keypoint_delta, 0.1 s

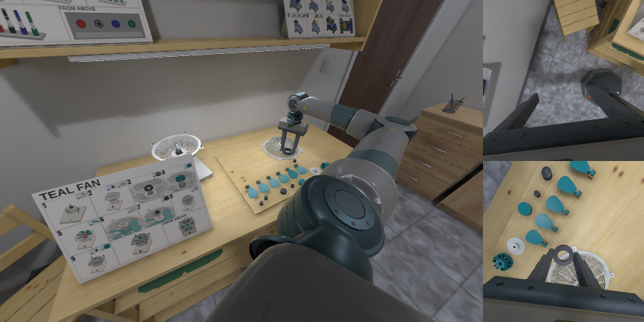R 247 509 696, 1 100 0, -82 1 57, 51. L -570 220 -340, 0 100 0, 56 0 83, 128. Base. Head -56 40. Camera 606, 0 64 77, 100 0 0

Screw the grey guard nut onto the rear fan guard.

R420482495494501515500500485 L500500500500499500500500500 B500500500
